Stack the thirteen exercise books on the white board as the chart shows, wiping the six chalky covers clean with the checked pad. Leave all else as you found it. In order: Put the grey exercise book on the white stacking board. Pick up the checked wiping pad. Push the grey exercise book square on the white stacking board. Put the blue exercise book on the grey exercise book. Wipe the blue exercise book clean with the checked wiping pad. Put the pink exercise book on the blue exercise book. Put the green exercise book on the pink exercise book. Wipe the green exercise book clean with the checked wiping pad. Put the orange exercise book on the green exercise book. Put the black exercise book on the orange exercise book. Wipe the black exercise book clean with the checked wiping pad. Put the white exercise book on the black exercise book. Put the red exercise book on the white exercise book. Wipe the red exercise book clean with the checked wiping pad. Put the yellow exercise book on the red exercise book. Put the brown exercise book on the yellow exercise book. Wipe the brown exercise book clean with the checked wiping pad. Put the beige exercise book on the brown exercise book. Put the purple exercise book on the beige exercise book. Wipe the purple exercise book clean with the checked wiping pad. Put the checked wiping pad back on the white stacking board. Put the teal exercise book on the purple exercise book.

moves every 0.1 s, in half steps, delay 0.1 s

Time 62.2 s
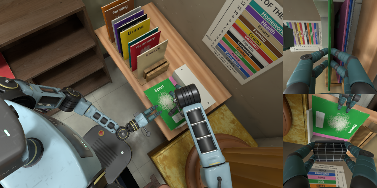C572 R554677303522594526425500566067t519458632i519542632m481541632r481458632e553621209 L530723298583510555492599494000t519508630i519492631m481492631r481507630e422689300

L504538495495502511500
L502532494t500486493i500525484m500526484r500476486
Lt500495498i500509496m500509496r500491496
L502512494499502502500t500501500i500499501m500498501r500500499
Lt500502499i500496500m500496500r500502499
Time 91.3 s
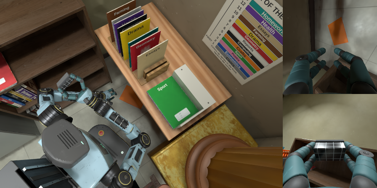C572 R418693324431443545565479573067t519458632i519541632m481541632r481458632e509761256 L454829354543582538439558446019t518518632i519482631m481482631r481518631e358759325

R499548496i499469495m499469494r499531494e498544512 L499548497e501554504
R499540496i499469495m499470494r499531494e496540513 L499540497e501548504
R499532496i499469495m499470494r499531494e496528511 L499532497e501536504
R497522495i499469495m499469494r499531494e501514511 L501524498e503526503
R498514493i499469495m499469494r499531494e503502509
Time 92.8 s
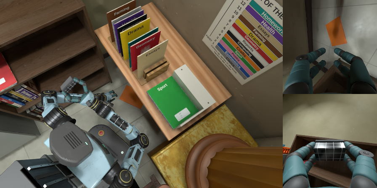C572 R418702324432443546566479572067t519458632i519541632m481541632r481458632e507772256 L454838354543582538439558446019t518518632i519482631m481482631r481518631e358769325

R499514496i499469495m499469494r499531494e505500510 L499514497e504514501
R499524496i499469495m499469494r499531494e505510510 L501524498e504526501
R499536496i499469495m499469494r499531494e503524511 L501536498e503538503
R499544496i499469495m499470494r499531494e503532511 L501544498e503546503
R499554496i499469495m499469494r499531494e505540510 L499554497e504554501
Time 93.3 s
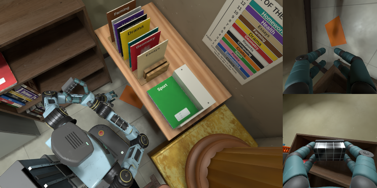C572 R418707324432443546566479572067t519458632i519541632m481541632r481458632e507777256 L454843354543582538439558446019t518518632i519482631m481482631r481518631e358774325

R499562496i499469495m499469494r499531494e506544508 L499562497e504560499
R499568496i499469495m499469494r499531494e508546507 L499568497e505564497
R499568496i499469495m499469494r499531494e508546507 L501568498e506562500
R499562496i499469495m499469494r499531494e506544508 L501562496e506560502
R499558496i499469495m499469494r499531494e503544509 L501558498e504558501
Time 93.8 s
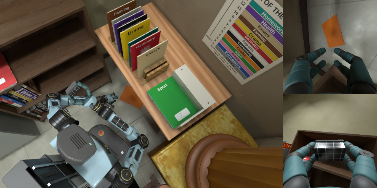C572 R418718324432443546566479572067t519458632i519541632m481541632r481458632e508786256 L454855354543582538439558446019t518518632i519482631m481482631r481518631e358783325

R499556496i499469495m499469494r499531494e503544509 L501556498e504558501
R499558496i499469495m499469494r499531494e503546509 L501558498e504558501
R499558496i499469495m499469494r499531494e504546508 L499560497e504560501
R499556496i499469495m499469494r499531494e501546509 L499558497e502558501
R499558496i499469495m499469494r499531494e504546508 L499558497e502558501
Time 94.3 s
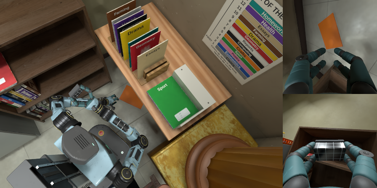C572 R418731324432443546566479572067t519458632i519541632m481541632r481458632e508799256 L454868353543582538439558446019t518518632i519482631m481482631r481518631e358797325

R499556496i499469495m499469494r499531494e501546509 L501556498e504558501
R499556497i499469495m499469494r499531494e501546509 L501554498e504558501
R499556497i499469495m499469494r499531494e502546507 L500556500e504558501
R499556496i499469495m499469494r499531494e504544508 L500554500e502556501
R499554496i499469495m499469494r499531494e504544508 L499554497e502556501
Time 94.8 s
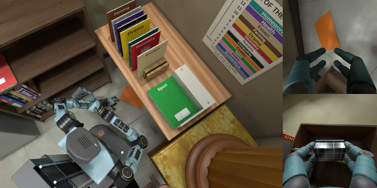C572 R418741324432443546566479572067t519458632i519541632m481541632r481458632e508808256 L454878353543582538439558446019t518518632i519482631m481482631r481518631e358806325

R501556496i499469495m499469494r499531494e504546508 L499556497e504558501
R501558498i499469495m499469494r499531494e502548507 L499558497e504560501
R499556497i499469495m499469494r499531494e502548507 L501558498e504560501
R499556496i499469495m499469494r499531494e502548507 L500556500e504558501
R499556496i499469495m499469494r499531494e502548507 L500556500e504558501
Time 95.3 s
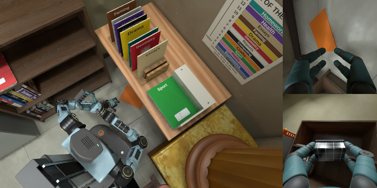C572 R418754324432443546566479572067t519458632i519541632m481541632r481458632e508822256 L454890353543582538439558446019t518518632i519482631m481482631r481518631e358820325

R499556496i499469495m499469494r499531494e502548507 L500556500e502558501
R499558497i499469495m499469494r499531494e502548507 L501558498e502560501
R499558497i499469495m499469494r499531494e502548507 L501558498e503560499
R499558497i499469495m499469494r499531494e503548505 L501558498e503558499
R501556496i499469495m499469494r499531494e503546505 L498554499e502556501
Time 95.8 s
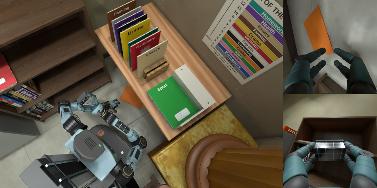C572 R418764324432443546566479572067t519458632i519541632m481541632r481458632e508831256 L454900353543582538439558446019t518518632i519482631m481482631r481518631e358829325

R501554496i499469495m499469494r499531494e503548505 L498554499e502556501
R501554496i499469495m499469494r499531494e502548507 L498554499e502558501
R499552497i499469495m499469494r499531494e500550506 L501554498e502558501
R499548497i499469495m499469494r499531494e498548508 L501548498e501554503
R499540497i499469495m499469494r499531494e497542510 L501538498e501548504
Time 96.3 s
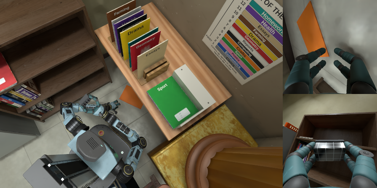C572 R418776324432443546566479572067t519458632i519541632m481541632r481458632e508844256 L454912353543582538439558446019t518518632i519482631m481482631r481518631e358842325

R499528497i499469495m499469494r499531494e498530508 L500528500e501536503
R499518496i499469495m499469494r499531494e500516506 L500516500
Ri499469495m499469494r499531494e501502504
Ri499469495m499469494r499531494
Ri499469495m499469494r499531494
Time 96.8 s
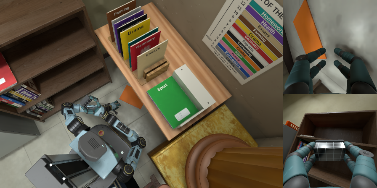C572 R418779324432443546566479572067t519458632i519541632m481541632r481458632e507849257 L454916353543582538439558446019t518518632i519482631m481482631r481518631e358846326

Ri499469495m499469494r499531494
Ri499469495m499469494r499531494
Ri499469495m499469494r499531494
Ri499469495m499469494r499531494 L503502499500498500500
Ri499469495m499469494r499531494 L509504499500496500500
Ri499469495m499469494r499531494 L519506500500490500500
Ri499469495m499469494r499531494 L537510501500482500500
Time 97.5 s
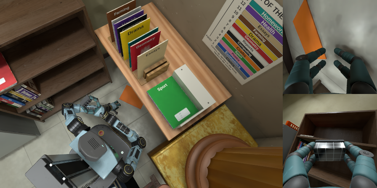C572 R418780324432443546566479572067t519458632i519541632m481541632r481458632e507849257 L454916353542582539440558445019t518518632i519482631m481482631r481518631e358847325

Ri499469495m499469494r499531494 L556516501500472500500
Ri499469495m499469494r499531494 L575520502500464500500
Ri499469495m499469494r499531494 L585522501500458500500
Ri499469495m499469494r499531494 L584520501500458500500
Ri499469495m499469494r499531494 L576518498500462500500
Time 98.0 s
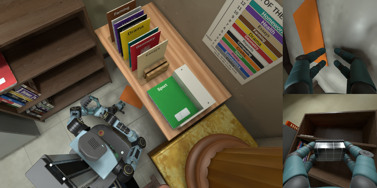C572 R418780324432443546566479572067t519458632i519541632m481541632r481458632e507849257 L467920354533582547453557433019t518518632i519482631m481482631r481518631e372859321

Ri499469495m499469494r499531494 L560518502500472500500
Ri499469495m499469494r499531494 L548522506500480500500
Ri499469495m499469494r499531494 L534526513
Ri499469495m499469494r499531494 L524526516
Ri499469495m499469494r499531494 L517518520
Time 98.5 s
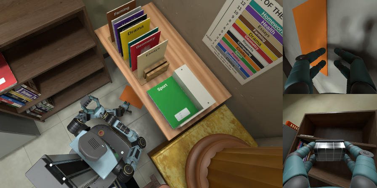C572 R418780324432443546566479572067t519458632i519541632m481541632r481458632e507849257 L478924356525582551465557426019t518518632i519482631m481482631r481518631e389866316

Ri499469495m499469494r499531494 L514510523
Ri499469495m499469494r499531494 L513504527
Ri499469495m499469494r499531494 L513504531t500501500
Ri499469495m499469494r499531494 L513504533502502501500
R501500498i499469495m499469494r499531494 L510504535502504501500t500502500
